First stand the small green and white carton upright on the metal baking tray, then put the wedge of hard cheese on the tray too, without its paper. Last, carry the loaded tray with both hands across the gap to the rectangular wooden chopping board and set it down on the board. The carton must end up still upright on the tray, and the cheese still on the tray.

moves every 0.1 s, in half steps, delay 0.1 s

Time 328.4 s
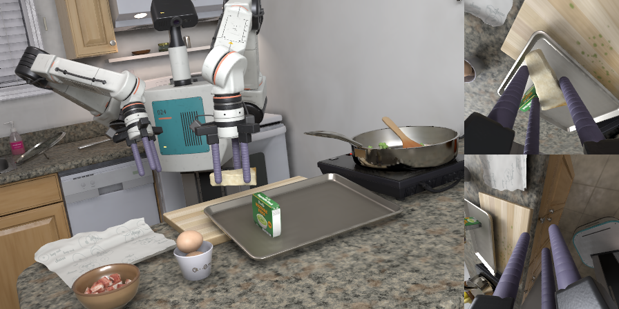C512 R437579576519590460402522502040e344496651 L497577523495600500519501598060e512479615

R572496480 L606492505504484499500
R572496480 L606502501504484499500
R571496478 L603516495504482499500
R571496478 L593538487504482499500
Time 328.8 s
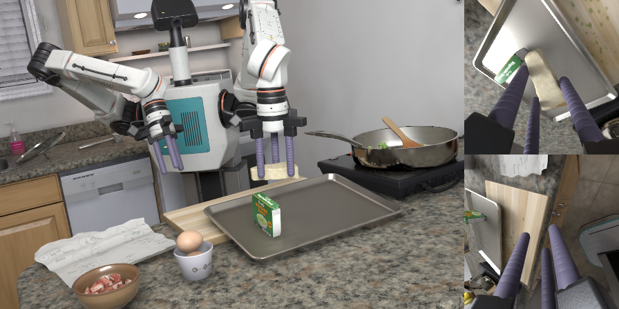C512 R451578572519590460402522502040e354496644 L518577522495600502508498600060e520480615

R569496478 L580554479504484499500
R569498478 L554564485504490499500
R566498481e564506473 L528568495500494500500
R551496488 L507558505
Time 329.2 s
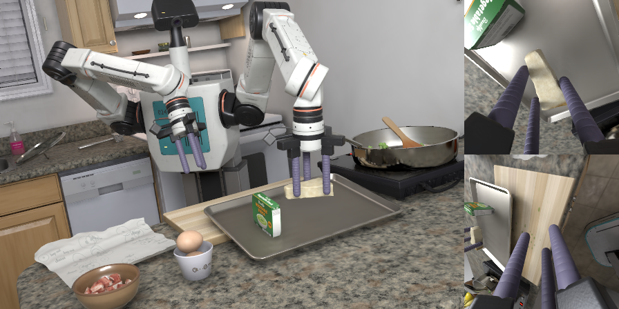C512 R468578566519590460402522502040e369497637 L533591518494600505498495600060e526488607

R532494495 L498542511e506518485
R514496500 L493528509500500498500e504516487
L495518505
L498508502
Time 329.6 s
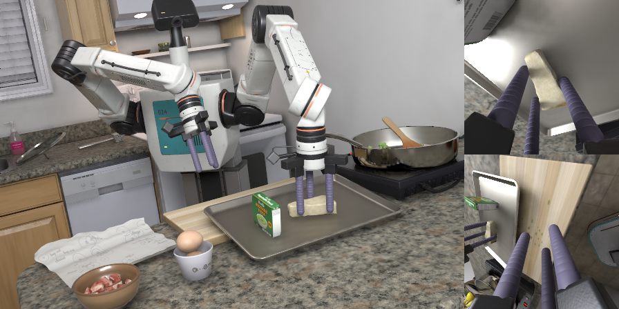C512 R474578564519590460402522502040e377497634 L533600519495600505497495600060e528491605

L499502504500500500516
L499498504
hold
hold
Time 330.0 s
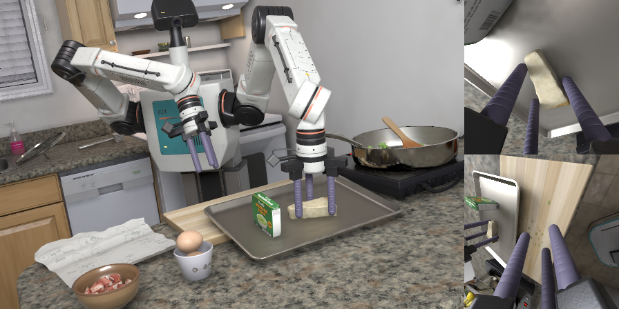C512 R474578564519590460402522502040e377497634 L533601519495600505497495600076e528491604

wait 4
R497496505 L496496503
hold
L497496505
hold
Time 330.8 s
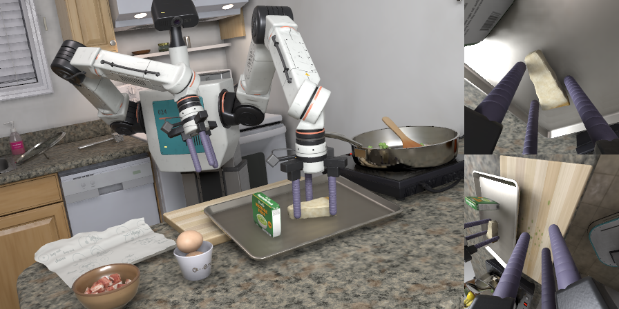C512 R474578564519590460402522502040e376497634 L533601519495600505497495600076e527491604

hold
R509502494 L500484502
R521506482 L500466500
R541512467 L504440497
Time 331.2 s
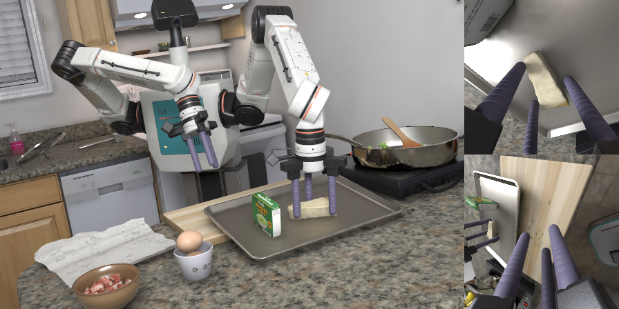C512 R474578564519590460402522502040e377498634 L533600520495600505497495600076e527491605

R559518452 L511426492500498500489
R566520444 L527448477504486499500
R564518447 L542484463510474500479
R544514460 L547510456512470500500
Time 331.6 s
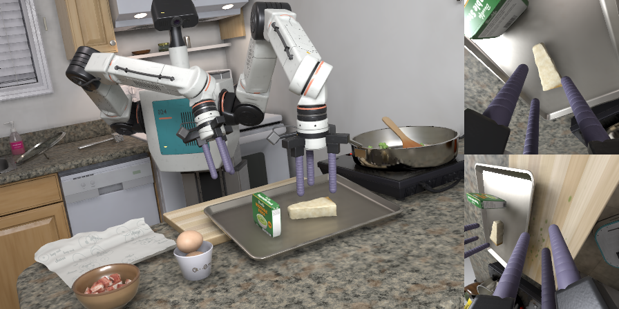C512 R486582554519590461402522502040e391505628 L536587517495600505492495600065e527490606

R525508478 L546518458510472498500
R512500490 L538516463508476499491
L532512470506480499500
L530514475506482497500
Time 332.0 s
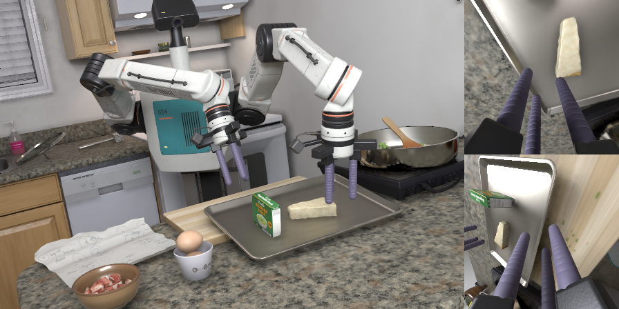C512 R493585547519590460402522502040e399510625 L546591506493599512472486595044e529505594

L529514477506482497496
L525512478504486499500
L522508484502488500500
R498498502 L511504494
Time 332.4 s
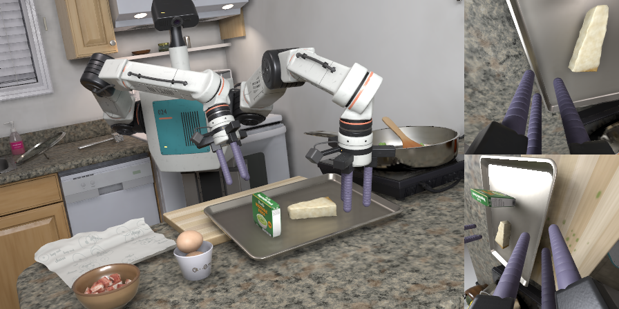C512 R493584547519590460402522502040e399510625 L553594500492598516460482590040e531523586

L503500504500498500500
hold
hold
hold
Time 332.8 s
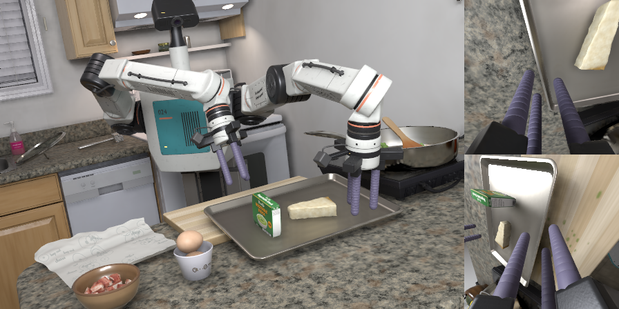C512 R493584547519590460402522502040e399510625 L555595499492598516457482588040e532530584

hold
R500506500
R502516498
R503532495 L495508509
R503542493 L495524509
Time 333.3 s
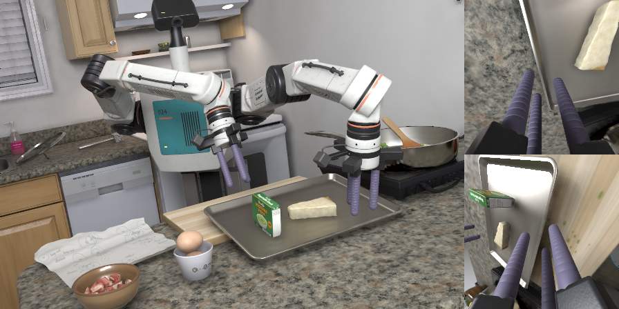C512 R494586546519590460402522502040e400511625 L555595499492598516457482588040e532530584

R503544493 L498538511
R503538495e513524492 L498546511
R502528500e511518494 L497540509
R498518502500500498493e507512495 L497528507498500500493
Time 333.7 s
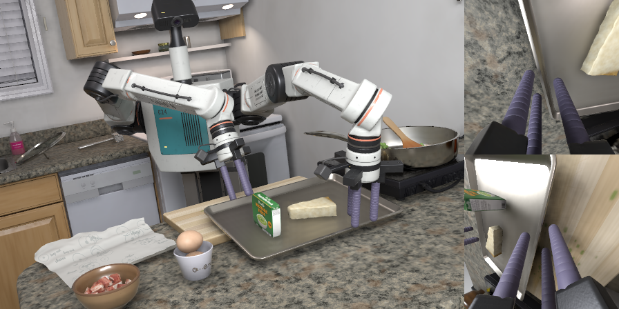C512 R495596544519590460402522502040e402516622 L554603499492598517457481588040e532529584

R500508500e507514495 L497514507
R503498493498500500486 L497500509500500498486
R503496493 L495498509
R502498498
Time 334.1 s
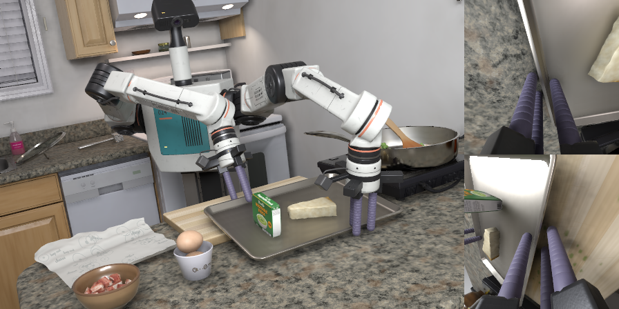C512 R495598543519589459402522502026e403517622 L554607500492598516457482588026e532529584

R500496500
hold
hold
R498498502500500500496 L499496506500500500496
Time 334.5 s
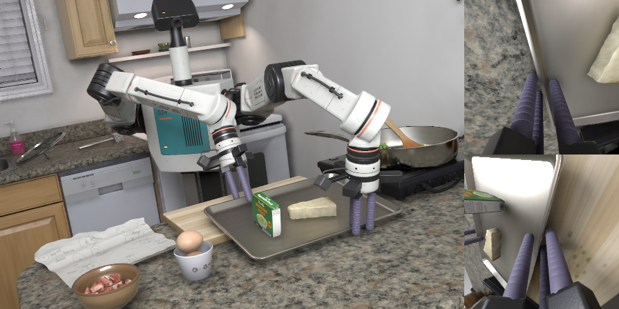C512 R496598542519589460402522502026e404518622 L554607500492598516457482588026e532529584

hold
hold
R498496502500500500485 L497498507498500500483
hold
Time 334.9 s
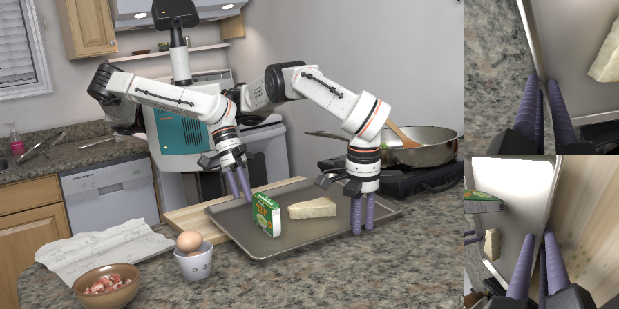C512 R496598542519589460402522502018e404518622 L554607500492598516457482588019e532529584

R499498504 L497496507500500500500
hold
hold
hold
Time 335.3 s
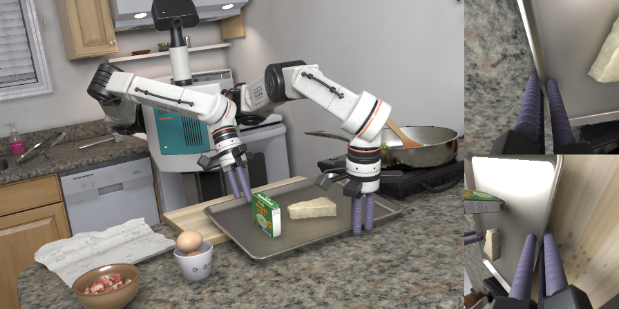C512 R496598542519590460402522502017e404518622 L554607500492598516457482588019e532529584

hold
hold
L495496509
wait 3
R499496504498500498500 L495492507498500500500
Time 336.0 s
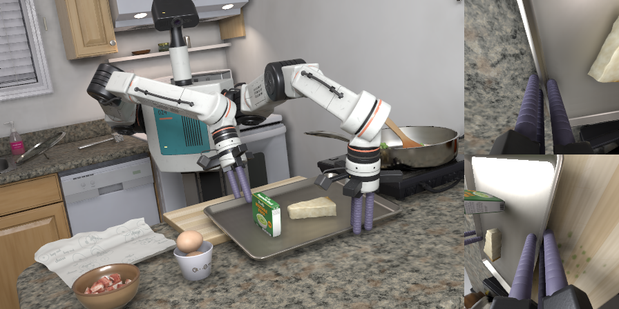C512 R496598542519590460402522502017e404518622 L554607500492598516457482588019e532528584

L495486507496500499500
R497494505493498497500 L495478509493500497500
R497490505491498495500 L495468509491500495500
R497488505491498493500 L495462509489500496500
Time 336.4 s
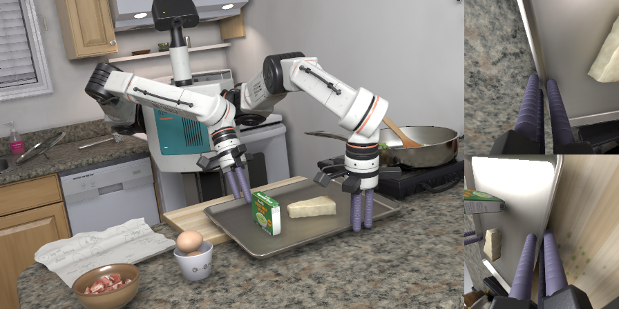C512 R496599543521588457403523501017e402517622 L554605500493599513456485589018e531523586

R497488505491500493500 L493462509489500496500
R496488503489500494500 L493464507491500495500
R498488502491500495500 L495466505491500495500
R498490500493498497500 L495472507493500497500
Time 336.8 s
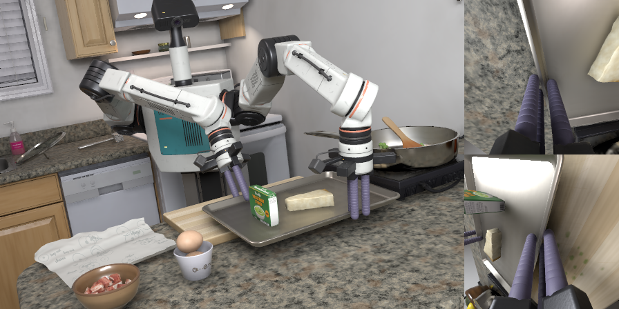C512 R495597543525584451404527499017e398514623 L554598501497600506455493589018e529512590

R498492500495498497500 L495480507494500499500
L495486505496500499500
hold
hold
